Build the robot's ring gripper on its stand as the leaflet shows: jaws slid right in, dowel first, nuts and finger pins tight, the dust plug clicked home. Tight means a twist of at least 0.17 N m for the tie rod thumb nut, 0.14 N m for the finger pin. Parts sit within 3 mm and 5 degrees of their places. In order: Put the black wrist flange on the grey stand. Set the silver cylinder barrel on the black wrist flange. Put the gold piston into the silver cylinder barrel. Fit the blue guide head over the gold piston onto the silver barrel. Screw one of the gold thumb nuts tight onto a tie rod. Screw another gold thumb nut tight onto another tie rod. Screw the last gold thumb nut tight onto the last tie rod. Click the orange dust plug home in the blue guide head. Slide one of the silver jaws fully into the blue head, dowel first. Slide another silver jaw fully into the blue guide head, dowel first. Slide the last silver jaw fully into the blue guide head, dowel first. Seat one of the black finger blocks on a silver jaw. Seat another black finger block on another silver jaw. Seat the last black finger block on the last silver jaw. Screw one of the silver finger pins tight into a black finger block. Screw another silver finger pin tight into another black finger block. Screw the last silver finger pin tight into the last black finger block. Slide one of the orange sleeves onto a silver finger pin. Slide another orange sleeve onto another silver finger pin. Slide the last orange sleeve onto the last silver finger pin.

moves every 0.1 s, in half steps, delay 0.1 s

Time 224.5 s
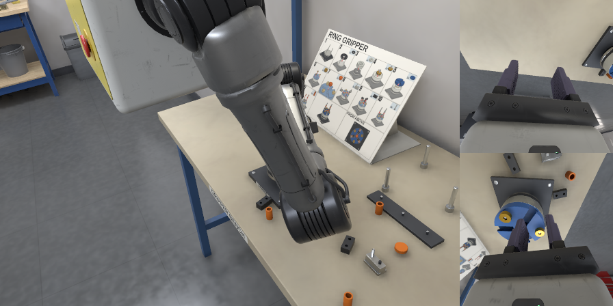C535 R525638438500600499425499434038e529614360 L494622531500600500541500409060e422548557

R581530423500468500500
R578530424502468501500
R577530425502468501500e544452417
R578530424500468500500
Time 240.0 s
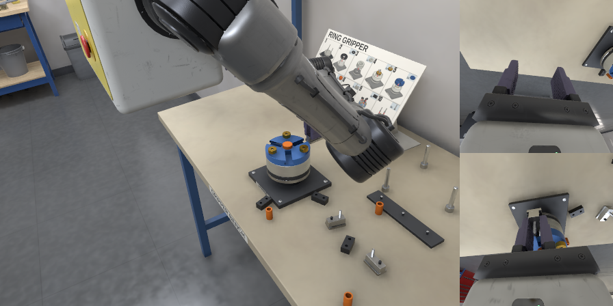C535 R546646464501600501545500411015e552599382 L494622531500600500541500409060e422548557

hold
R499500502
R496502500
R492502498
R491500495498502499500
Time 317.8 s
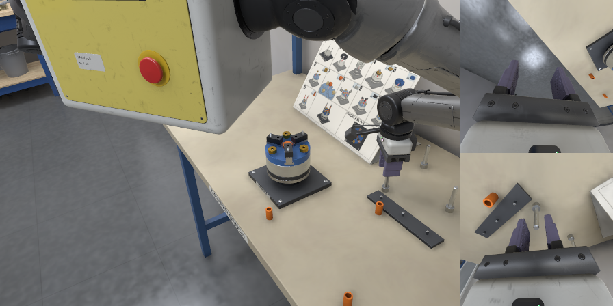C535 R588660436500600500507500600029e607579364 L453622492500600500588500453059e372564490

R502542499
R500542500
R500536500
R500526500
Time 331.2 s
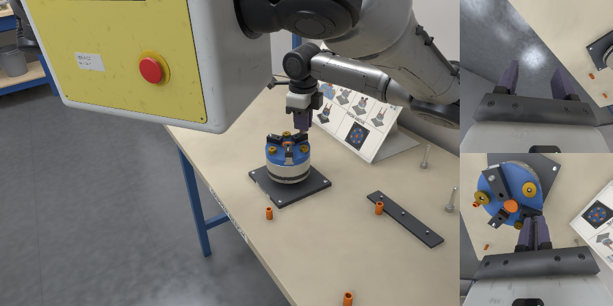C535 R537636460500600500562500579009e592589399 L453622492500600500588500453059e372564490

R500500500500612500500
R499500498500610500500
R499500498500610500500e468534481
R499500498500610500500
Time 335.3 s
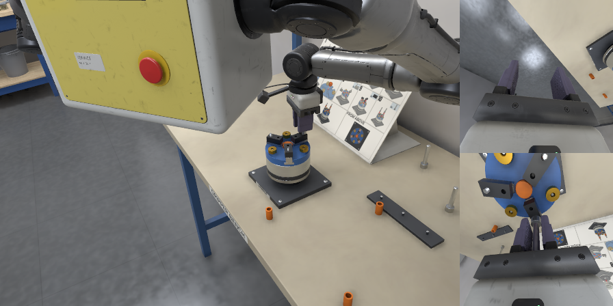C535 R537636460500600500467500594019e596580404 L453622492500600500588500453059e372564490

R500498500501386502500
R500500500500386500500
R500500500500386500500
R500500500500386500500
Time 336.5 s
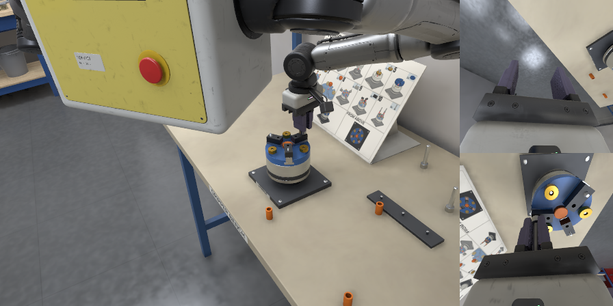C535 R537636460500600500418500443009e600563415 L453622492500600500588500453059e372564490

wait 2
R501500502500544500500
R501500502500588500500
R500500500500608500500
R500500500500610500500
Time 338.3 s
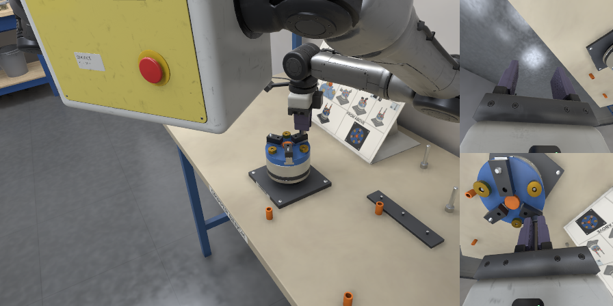C535 R537636460500600500549500587009e593587400 L453622492500600500588500453059e372564490

R500500500502610499500
R500500500500610500500
R500502500500610500500
R500502500500610500500
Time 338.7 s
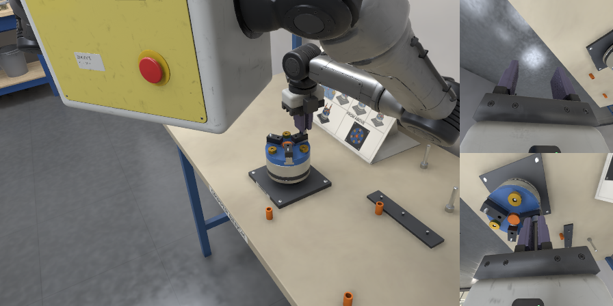C535 R537636460500600500596500527009e587595395 L453622492500600500588500453059e372564490

R498502501500612500500
R498502501500610500500
R497502499500610500500e457536482
R499502498500610500500
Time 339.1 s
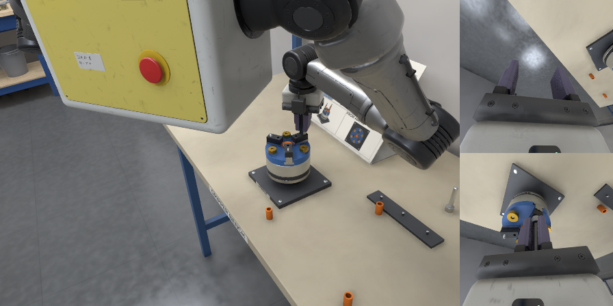C535 R538636460500600500586500450009e578603391 L453622492500600500588500453059e372564490

R499502498500610500500
R497502499500610500500
R498502501500610500500
R500502500500604500510
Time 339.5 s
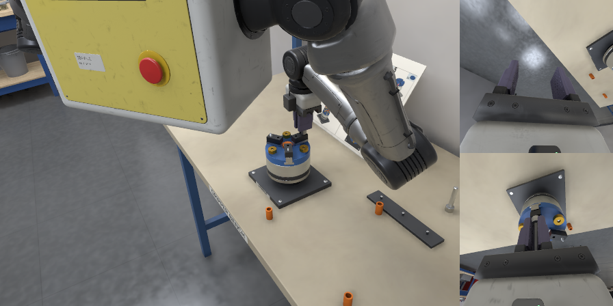C535 R537636460500600500525500403009e568611387 L453622492500600500588500453059e372564490

R499502498500568500500
R499502498500528500500e487504496
hold
hold
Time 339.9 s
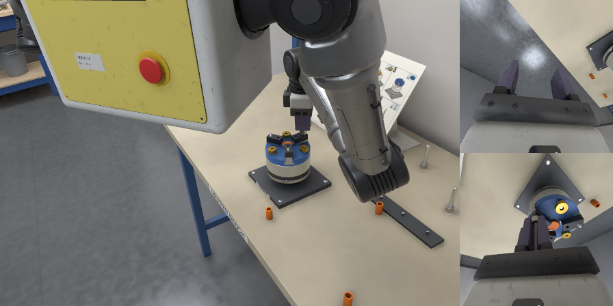C535 R537636460500600500474500403011e558615385 L453622492500600500588500453059e372564490

hold
R499498503
hold
hold
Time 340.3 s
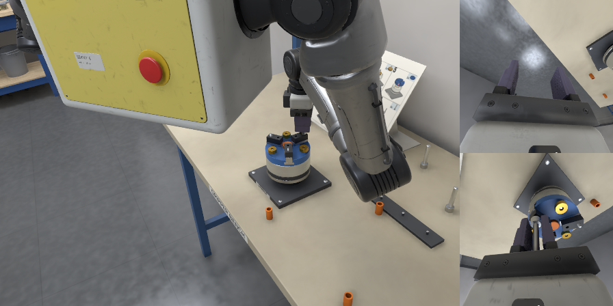C535 R537636460500600500474500403019e559615385 L453622492500600500588500453059e372564490

hold
R500500500500454500500
R500500500500408500500
R503500501500386500500
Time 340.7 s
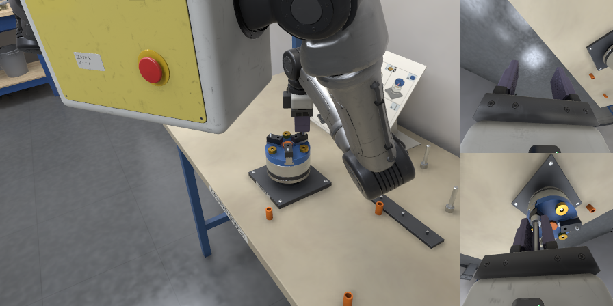C535 R537636460500600500495500400019e560614385 L452622492500600500588500453059e372564490

R502500499500386500500
R500500500501386502500e568460519
R500498500499386503500
R503498501498386501500
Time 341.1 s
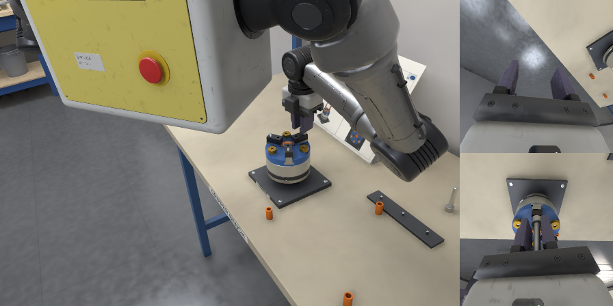C535 R537636460500600500570500429019e574606389 L453622492500600500588500453059e372564490

R500500500500386500500
R500500500500386500500
R500500500500386500500
R500500500500388500500
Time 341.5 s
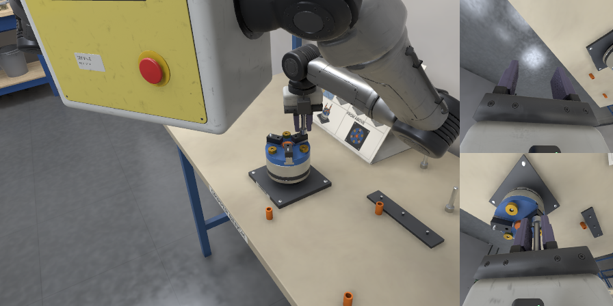C535 R537636460501600500600499503019e584598394 L453622492500600500588500453059e372564490

R500500500498388501500
R500500500498388501500
R501498502500386500500
R500500500500386500500
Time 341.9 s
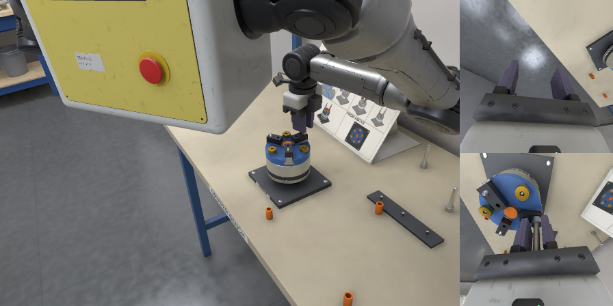C535 R537636460500600500567500574019e591590398 L453622492500600500588500453059e372564490

R500500500500386500500
R500500500500388500500
R500498500498386501500
R500500500498386501500
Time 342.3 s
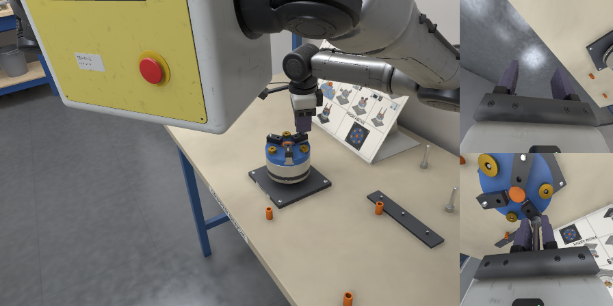C535 R537636460500600501491499600019e595583403 L453622492500600500588500453059e372564490

R500500500500386500500
R500500500500386500500
R500498500500386500500e513458525
R500498500500386500500
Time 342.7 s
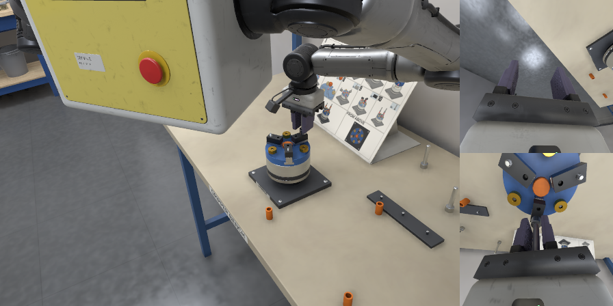C535 R537636460500600500421500562019e598575408 L453622492500600500588500453059e372564490

R500500500500386500500
R500500500498386501500
R500500500498386501500
R500498500500386500500
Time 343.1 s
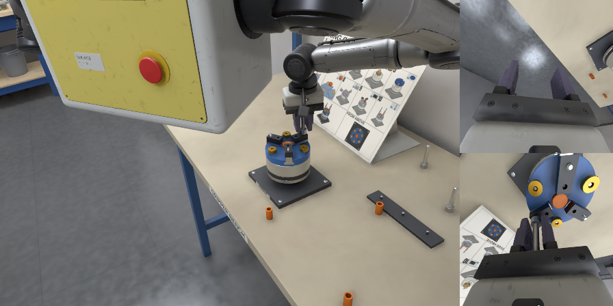C535 R537636460500600500401500484019e600567413 L453622492500600500588500453059e372564490

R500500500500394500481
R500500500500434500500
hold
hold
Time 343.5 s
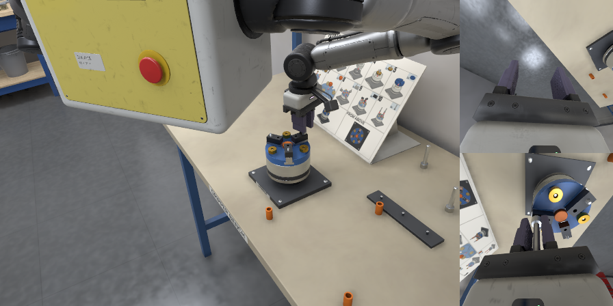C535 R537636460500600500427500431019e600561417 L453622492500600500588500453059e372564490

hold
R500500500500500500500
hold
hold
hold
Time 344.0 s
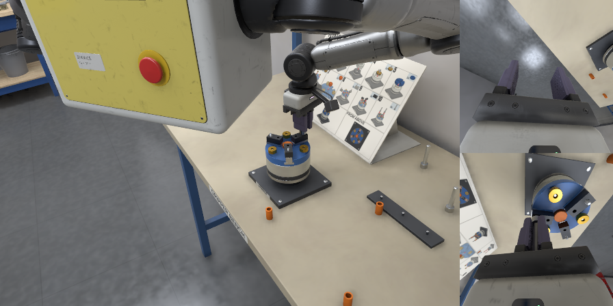C535 R537636460500600500427500431009e600561417 L453622492500600500588500453059e372564490

R500500500500544500500
R500500500500586500500
R500500500500608500500
R500500500500610500500
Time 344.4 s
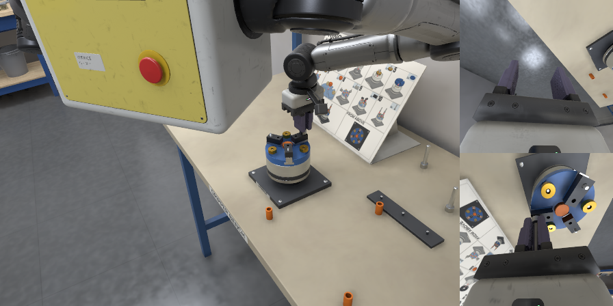C535 R537636460500600500407500464009e600564415 L453622492500600500588500453059e372564490

R500500500500610500500
R500500500500610500500
R500500500500610500500
R500500500500612500500
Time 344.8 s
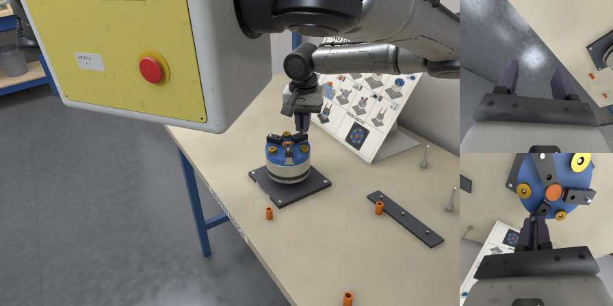C535 R537636460500600500409500542009e599571410 L453622492500600500588500453059e372564490

R500500500500610500500
R498500501500610500500
R498500501500610500500
R498500501500610500500
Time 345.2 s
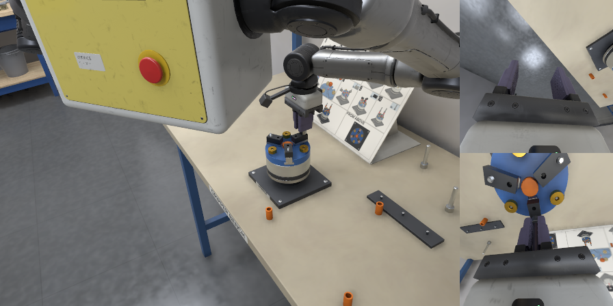C535 R537636460500600500466500594009e597578405 L453622492500600500588500453059e372564490

R500500500502610499500
R500500500500610500500
R500500500500610500500
R498500501500612500500
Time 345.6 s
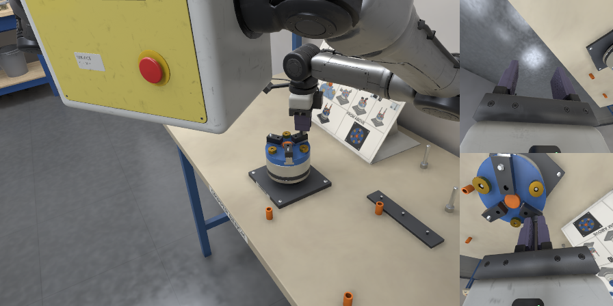C535 R538636460500600500543500590009e594585401 L453622492500600500588500453059e372564490

R498500501500612500500
R500502500500610500500e477532481
R500500500500610500500
R500500500500610500500
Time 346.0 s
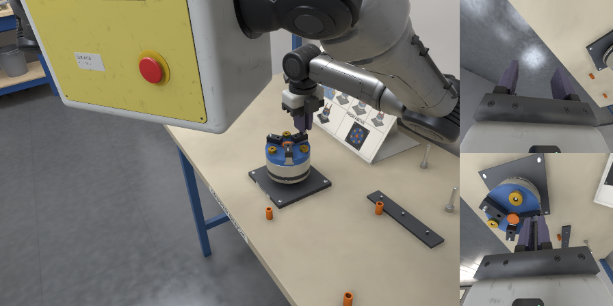C535 R537636460500600500595500532009e589593396 L453622492500600500588500453059e372564490

R500500500500610500500
R498500501500610500500
R500500500500612500500
R498500501500610500500
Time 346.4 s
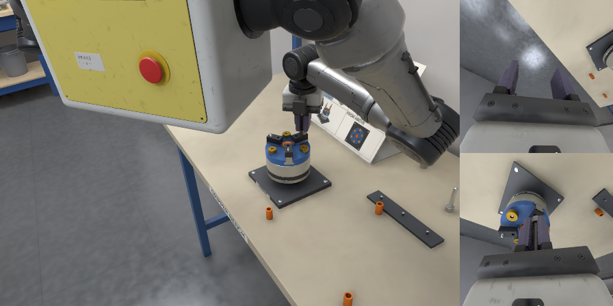C535 R538636460500600500589500455009e581601392 L453622492500600500588500453059e372564490

R500500500502610499500
R497500499502610499500
R497500499500610500500e442534483
R500502500500604500510
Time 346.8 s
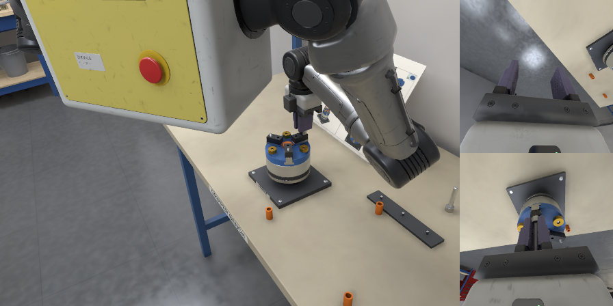C535 R537636460500600500530500405009e570609387 L453622492500600500588500453059e372564490

R500500500500568500500
hold
R500500500500504500500
hold
